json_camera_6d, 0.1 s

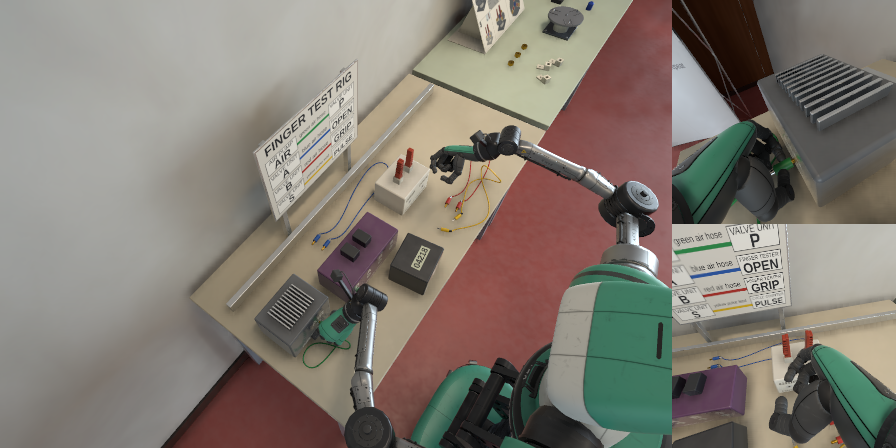R 296 -135 1192, -46 76 45, -46 -64 61, 11, tips 17 29 106, 17 66 108, 6 43 74, -10 40 66, -22 39 59. L -36 294 1177, -23 27 94, 68 -64 35, 3, tips 15 -34 106, 18 -60 109, 6 -45 63, -10 -43 56, -22 -42 51. Base. Camera 1185, -5 -53 -85
{"right": {"position": [0.296, -0.135, 1.192], "rotation": [-0.757, -0.077, -0.649, -0.460, -0.643, 0.612], "gripper": 0.011, "thumb": [0.017, 0.029, 0.106], "index": [0.017, 0.066, 0.108], "middle": [0.006, 0.043, 0.074], "ring": [-0.010, 0.040, 0.066], "little": [-0.022, 0.039, 0.059]}, "left": {"position": [-0.036, 0.294, 1.177], "rotation": [-0.697, -0.717, 0.034, 0.680, -0.645, 0.349], "gripper": 0.003, "thumb": [0.015, -0.034, 0.106], "index": [0.018, -0.060, 0.109], "middle": [0.006, -0.045, 0.063], "ring": [-0.010, -0.043, 0.056], "little": [-0.022, -0.042, 0.051]}, "base": [0.000, 0.000, 0.000]}

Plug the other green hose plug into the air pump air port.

{"right": {"position": [0.296, -0.134, 1.191], "rotation": [-0.756, -0.077, -0.650, -0.460, -0.643, 0.612], "gripper": 0.011, "thumb": [0.017, 0.028, 0.106], "index": [0.017, 0.067, 0.108], "middle": [0.006, 0.043, 0.074], "ring": [-0.010, 0.040, 0.066], "little": [-0.021, 0.039, 0.058]}, "left": {"position": [-0.034, 0.296, 1.176], "rotation": [-0.697, -0.716, 0.037, 0.681, -0.644, 0.350], "gripper": 0.006, "thumb": [0.014, -0.031, 0.105], "index": [0.018, -0.061, 0.108], "middle": [0.006, -0.045, 0.063], "ring": [-0.010, -0.043, 0.056], "little": [-0.021, -0.041, 0.052]}, "base": [0.000, 0.000, 0.000]}
